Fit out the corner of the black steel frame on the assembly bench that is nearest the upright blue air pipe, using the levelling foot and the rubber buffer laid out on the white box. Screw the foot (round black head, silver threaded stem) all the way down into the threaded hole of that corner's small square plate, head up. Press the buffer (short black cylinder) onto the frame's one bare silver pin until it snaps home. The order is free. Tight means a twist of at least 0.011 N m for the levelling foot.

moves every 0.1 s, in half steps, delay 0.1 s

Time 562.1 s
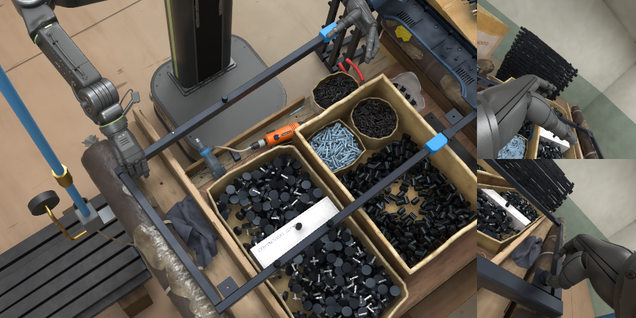C567 R456842389514596478552474419021t508516605i513562606m506536562r492534555l482533550e392794475 L573792445447516417416502554081t513510603i518411604m503411605r489410602l476412586e620826540

R493504470t507500500
R477504482t507504500e500506498
R468504497t504506500
R475504516t501506500
R487504528498500500500t498505500
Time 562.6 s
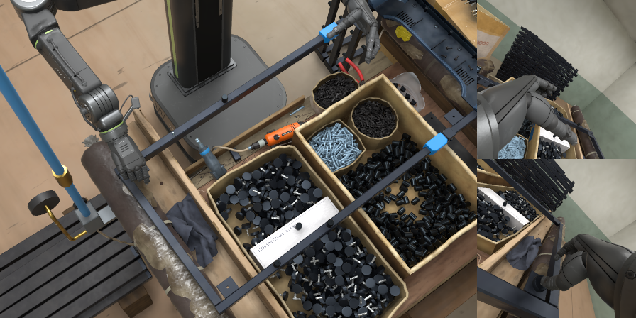C567 R455842385514597479552474418024t517513604i513562606m506536562r492534555l482533550e393795473 L574792445447516417416502554081t513510603i518411604m503411605r489410602l476412586e620826540

R507502530t496502500
R523500522
R530500503t498497501
R527500484t499496501
R510500473t500496501
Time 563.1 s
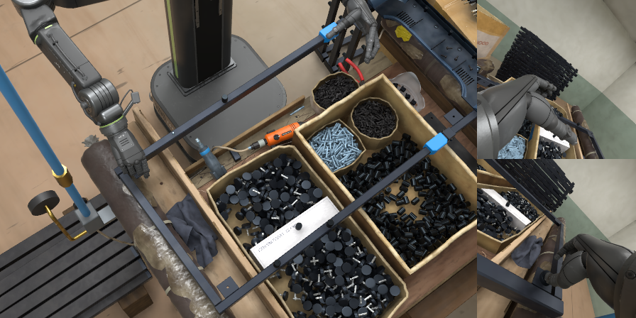C567 R456843389514597478552474419017t512520604i513562606m506536562r492534555l482533550e392795475 L573792445447516417416502554081t513510603i518411604m503411605r489410602l476412586e620826540

R493502470t501498500
R477504480t501500500
R468504497t500501500
R473502514t498501500
R488502526t496499500
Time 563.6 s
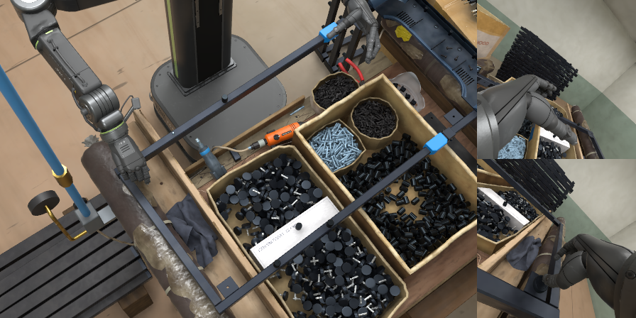C567 R455842385514597479552474419020t516517605i513562606m506536562r492534555l482533550e393795472 L574792445447516417416502554081t513510603i518411604m503411605r489410602l476412586e620826540

R500500526
Rt497496500
Rt499495501
Rt500494501
hold
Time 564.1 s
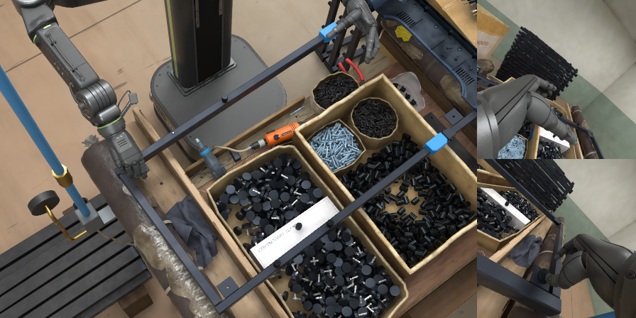C567 R454842388514597478552474419018t511519604i513562606m506536562r492534555l482533550e392794476 L573792445447516417416502554081t513510603i518411604m503411605r489410602l476412586e620826540

hold
R499494504500498500500t502493501
R499490504504496503500
R499490506507490507500t502493500
R499494508513484510500t501498500
R498498510516478515500t500503500e505504481
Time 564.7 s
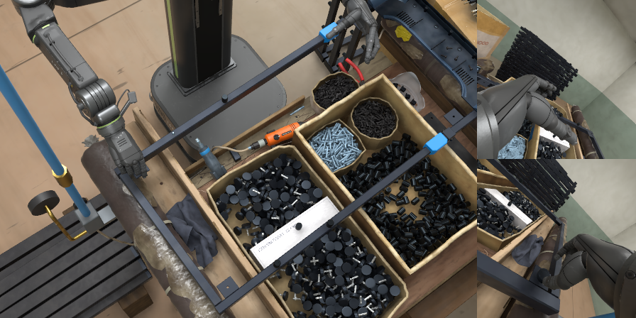C567 R454842389512598482556478420025t513512605i513562606m506536562r492534555l482533550e392793475 L573792445447516417416502554081t513510603i518411604m503411605r489410602l476412586e620826540

R498502510520474517500t500504500
R498502512521474518500
R498504512520474517500
R498506510516480513500
R501510508513484510500
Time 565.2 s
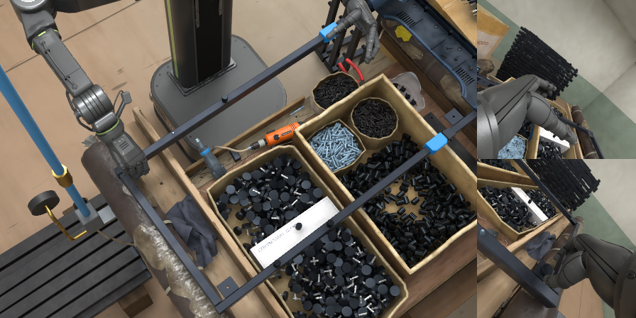C567 R453843391503600496570495429021t513516605i513562606m506536562r492534555l482533550e394794470 L573792445447516417416502554081t513510603i518411604m503411605r489410602l476412586e620826540

R501516506
R501518504
R499516504
hold
hold
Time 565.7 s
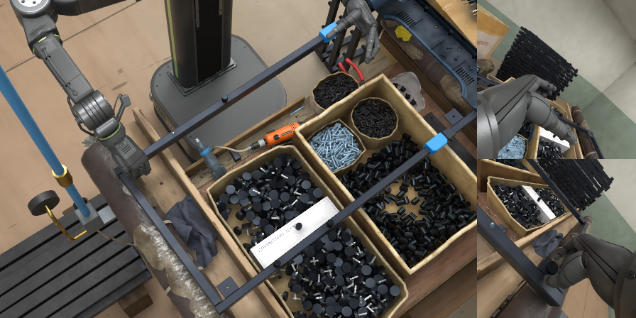C567 R453846391500600500573499432021t513516605i513562606m506536562r492534555l482533550e394794468 L573792445447516417416502554081t513510603i518411604m503411605r489410602l476412586e620826540

Rt500503500i500496500
Rt500505500i500494500
Rt500505500i500494500
Rt500505500
Rt500506500i500499500
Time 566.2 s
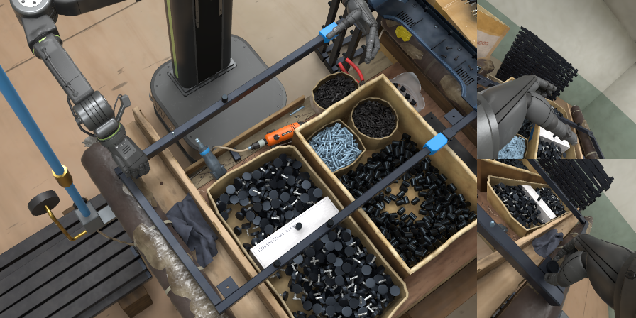C567 R453846391500600499573499432015t513520605i513559606m506536562r492534555l482533550e394794468 L573792445447516417416502554081t513510603i518411604m503411605r489410602l476412586e620826540

hold
Rt500501499i500496499
R502498502t500505498i501491498m500500499l500500499
Rt500508497i501487496m500500497r500500497l501500498
Rt500509498i501488497
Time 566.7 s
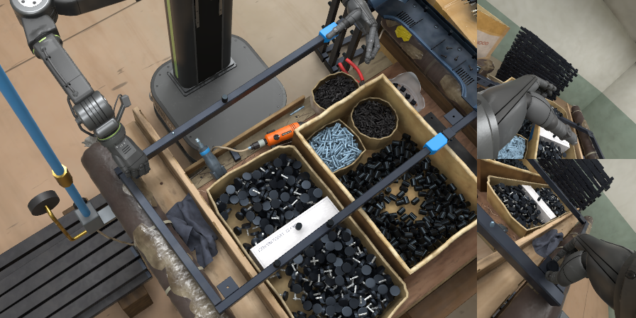C567 R453846391500600499573499432011t513523604i513558606m506536562r492534555l482533550e394794468 L573792445447516417416502554081t513510603i518411604m503411605r489410602l476412586e620826540

R499496504500504500500m500500497l501501498
R499496504500530500500m500500497r500500498l501500498
R499498504500560500500t501509498r500500498
R499498504500584500500m500500497r500500498l500500498
R500498502500590500500e501498496
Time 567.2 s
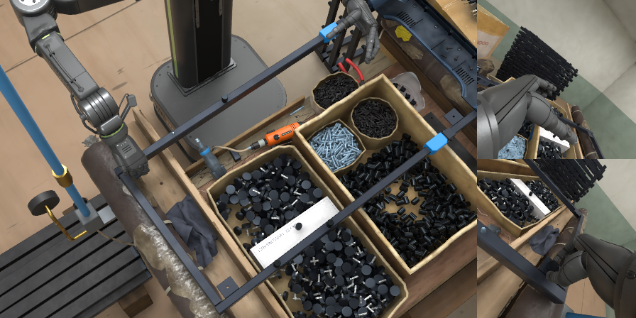C567 R453846392500600500560500420011t511524604i512557605m506537557r492533551l483533547e394793469 L573792445447516417416502554081t513510603i518411604m503411605r489410602l476412586e620826540

R498496502498570500500t504508498m500500497r500500498l500500498
hold
hold
R496498501t505509498m500501499r500501498l500501499
L499498504
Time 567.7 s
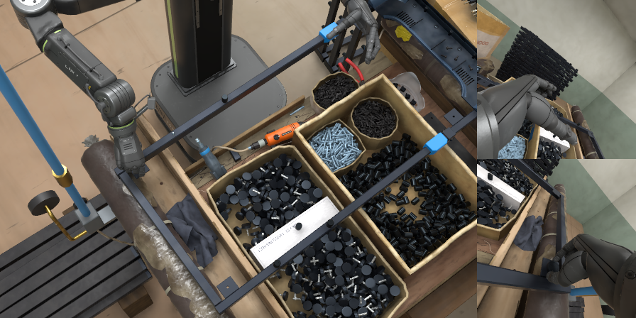C567 R453846391500600500527499404011t511523604i513557605m506537553r492533549l482533544e394793469 L573792444447516417416502554081t513510603i518411604m503411605r489410602l476412586e620826540

hold
R500498502500500500500
hold
Rt505509498i501490498r499501499l500501499
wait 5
Ri500491498r500501500
Rt502504499i500496499
Rt500499500i501500500r500499500
Ri500501500r500499500
Rt500498500i500502500
Ri500502500
Rt500497500i500503500
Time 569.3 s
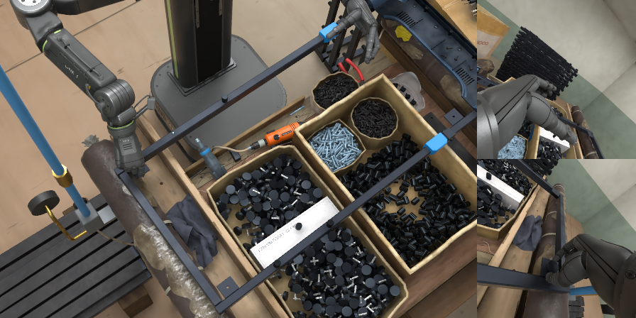C567 R453846391500600500527499404015t511521604i513559606m506538553r491535547l482535543e394793468 L573792445447516417416502554081t513510603i518411604m503411605r489410602l476412586e620826540

Rt501495500i500504500m500499504r500500503l500498502
Rt501496500m500500505r500499503l500498505
Ri499501500m500500505r500499506
Rt501499500m499500505l501500502
R501494504m499499504l501500501
R499488504r500500502l501500501
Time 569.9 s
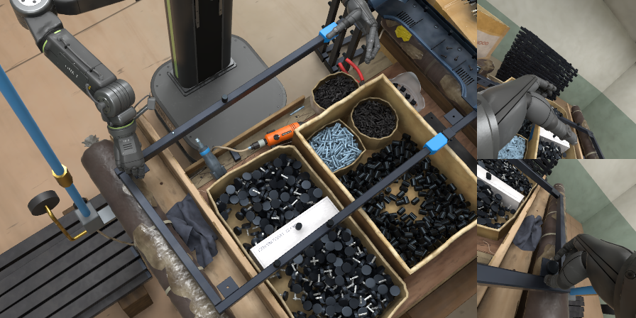C567 R453846391500600500527499404021t512517604i512563606m506537559r491533553l482533547e394793468 L573792445447516417416502554081t513510603i518411604m503411605r489410602l476412586e620826540

R499478504m500500502
R497468504r500500502l500500501
R499468504l500500502
hold
hold
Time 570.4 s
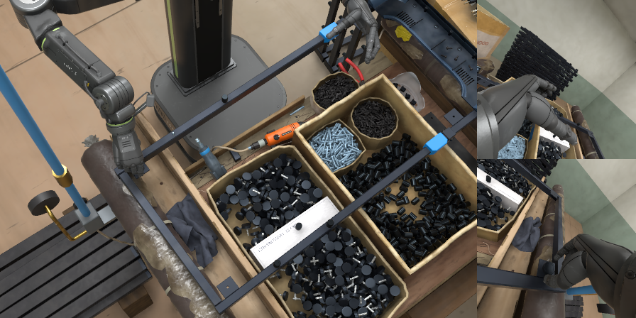C567 R453842392500600500527499404021t513516604i512563606m505536562r492533555l482533549e394793469 L573792445447516417416502554081t513510603i518411604m503411605r489410602l476412586e620826540

hold
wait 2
Rt500499500i500501500m500500501
R500498502t500493501i501509501m500501512
Rt500483501i503517500m499513530
Rt500477499i506522498m499539539
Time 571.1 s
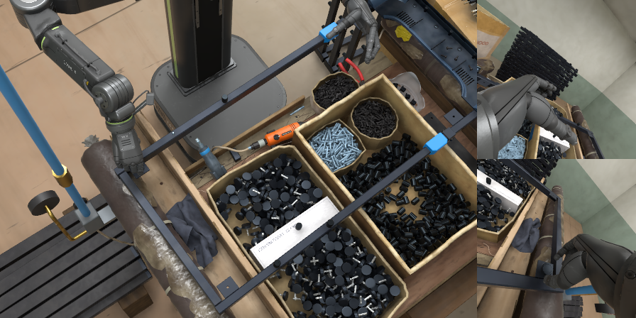C567 R453841392500600500527499404023t513515605i513565606m505536565r492533556l482533550e394793469 L573792445447516417416502554081t513510603i518411604m503411605r489410602l476412586e620826540

Rt500480498i505517498m500550530
Ri505510498m501535512
Rm501521501
hold
hold
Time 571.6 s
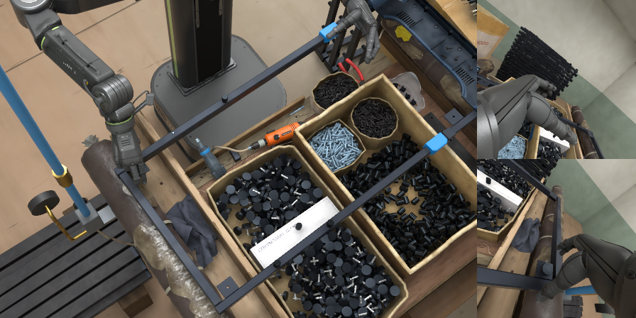C567 R453841391500600500527499404081t512490603i520588604m505587605r492533556l482533550e394793469 L573792445447516417416502554081t513510603i518411604m503411605r489410602l476412586e620826540

hold
R504486499t500507501i500494501m500497500
R509472495498500500500t500512501i500488501m500491500
R522456489492498497500t500515501i500485501m500488500
R537448484483494493500t500512500i500487500m500488500
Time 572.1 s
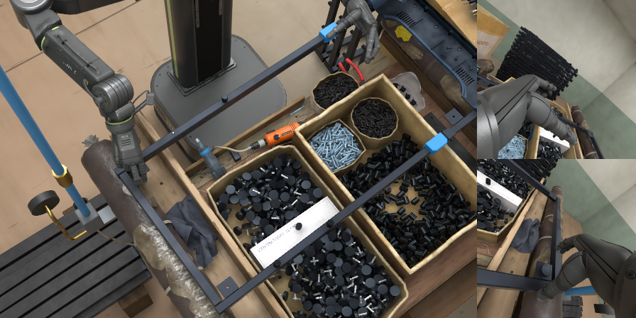C567 R453840391500600499527499404076t513496604i520583605m505586605r492533556l482533550e394793468 L573792445447516417416502554081t513510603i518411604m503411605r489410602l476412586e620826540

R553454482473490490500t500512500i500488500m500488500
R565466484464488484500t500513500i500488500m500488500
R573478485460486481500t500508500i500495500m500488500
R577484486456484481500t500505500i500495500m500493500
R577486486456484481500t500503500m500495500
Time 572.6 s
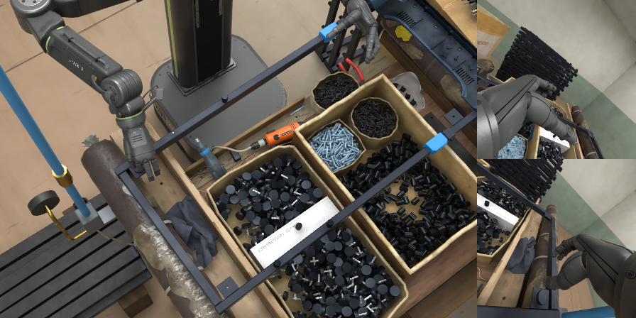C567 R463832387508598483532481407038t513515605i520564605m505567605r492533556l482533550e395793466 L573792445447516417416502554081t513510603i518411604m503411605r489410602l476412586e620826540

R577486486455484481500t500501500m500499500
R579486486455484479500t501506499i499496499m500497499r500501498l500500499
R581488487455482479500t500501500i500499500m500499500r500501500l501500500
R594492485456482481500t500505499i500497499m500497499r500500499l500500499
R606498483460482483500t500498500i500501500m501499500r500500501l500500501
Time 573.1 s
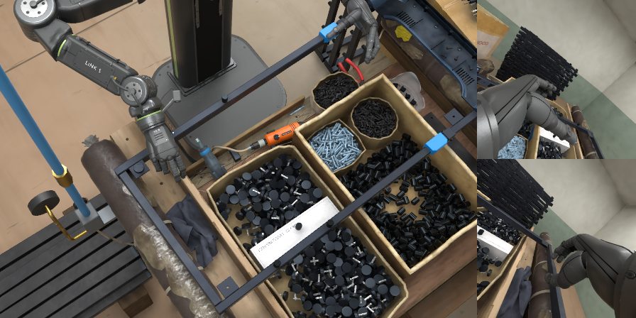C567 R479829382524587456536450421028t513520604i520559605m505561605r492534555l482533550e397796462 L573792445447516417416502554081t513510603i518411604m503411605r489410602l476412586e620826540

R623508479471482489500
R631520477483484495500i500502501
R637532477501488504500
R637542479514490512500e611494390
R637550481527494521500e624486394
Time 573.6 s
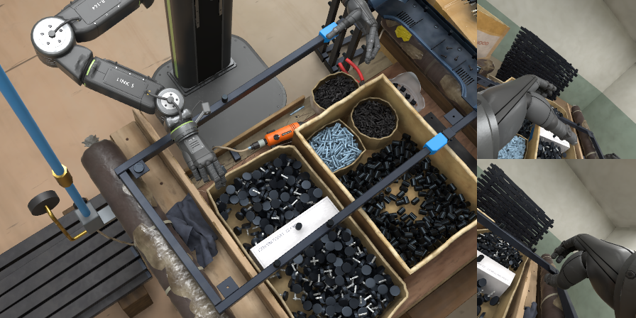C567 R502832377535576445541435435030t513518604i520561605m506560605r492534556l482533550e409798445 L573792445447516417416502554081t513510603i518411604m503411605r489410602l476412586e620826540

R635554481534496526500e637478404 Le500498500
R633558481540496529500e649476415
R633560481542496529500e660472426
R628560482542496529500
R623558481540498527500
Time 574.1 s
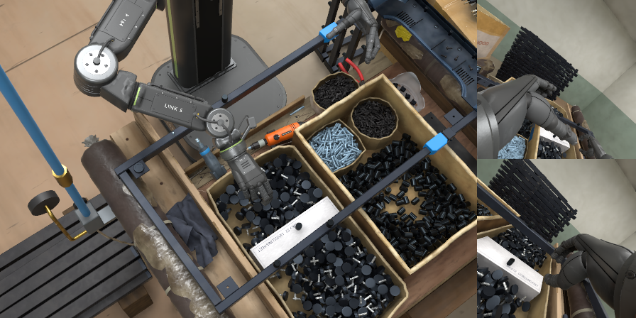C567 R529844373523591465552458425030t513518604i520561606m506560605r492534556l482533550e436794426 L573792445447516417416502554081t513510603i518411604m503411605r489410602l476412586e620826540

R602558480537498524500
R580560478531498521500
R556562477527500519500
R539564474526500516500
R526558476520500513500
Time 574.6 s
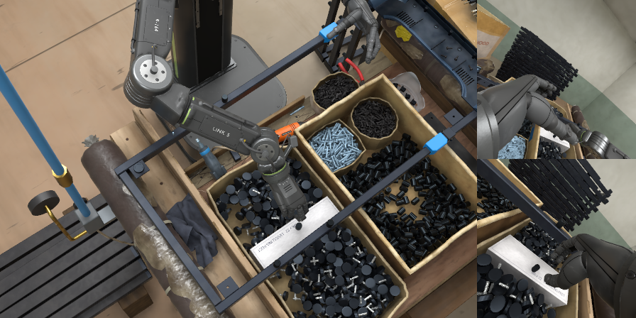C567 R548856369507599489558487419030t513518604i520561606m506560605r492534556l482533550e464793420 L574792445447516417416502554081t513510603i518411604m503411605r489410602l476412586e620826540

R517546480515500510500
R510528489509500508500
hold
R500504500
hold
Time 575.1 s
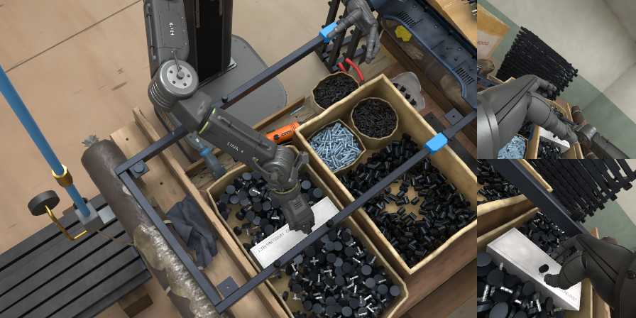C567 R551865366500600500558500419030t513518604i520561606m506560605r492534556l482533550e475797420 L574792445447516417416502554081t513510603i518411604m503411605r489410602l476412586e620826540

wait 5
R498498502
hold
hold
R500508500t500502500i500498499
R502520498t500506499i500496499m499498500r500500499l500500499
R503530496t500501500i500499500m499500500r500499500
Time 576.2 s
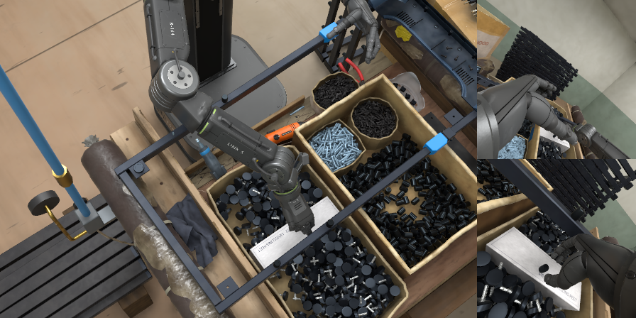C567 R551866365500600500558500419030t513518604i520560605m506560605r492534556l482533550e475798420 L574792445447516417416502554081t513510603i518411604m503411605r489410602l476412586e620826540

R502536498t500505500i500497500m500498500r500500499
R502534498t500500501i500501500m500500501r500500501
R502530502500500498500t500498500i500501500l501500500e515514505
R500520502
Rt500498500
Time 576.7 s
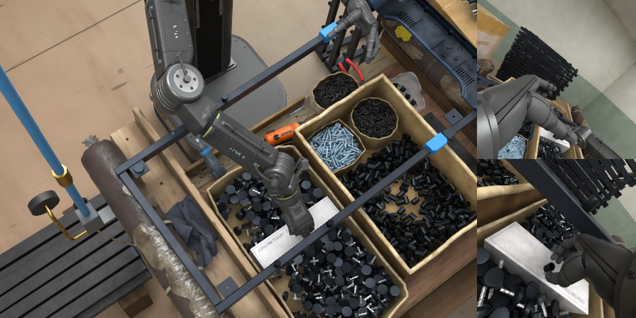C567 R552872364500600500558500419025t513521604i520558605m505559605r492534556l482533550e478802421 L574792445447516417416502554081t513510603i518411604m503411605r489410602l476412586e620826540

R498502502500500500500
Rt500502500i500498500m500496499
Rt500505500i500496500m500494499
Ri500496500
Rt500504500i500496500m500496500
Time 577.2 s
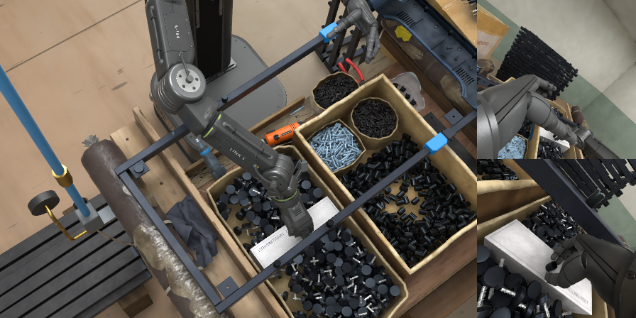C567 R552874364500600500558500419023t513521604i520557605m505556605r492534556l482533550e479802421 L574792445447516417416502554081t513510603i518411604m503411605r489410602l476412586e620826540

Rt500503500i500496500m500496500
Rt500503500i500496500m500496500
Rt500503500i500496500m500496500
Rt500504500i500496500m500496500
Rt500499500m500496500
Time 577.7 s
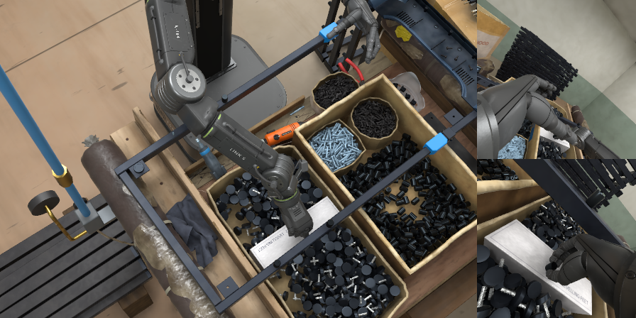C567 R552874364500600500558500419012t513526604i520551605m505550605r492534556l482533550e479802421 L574792445447516417416502554081t513510603i518411604m503411605r489410602l476412586e620826540

Rt500502499i500499499m500500499r500500499
Rt500508498i499497499m500498499r500500498l500500499
Rt501514496i499496498m500497498r500500497l500500498
Rt501514496i499494498m500495498
Ri499493498m500494497r500500498l501500498
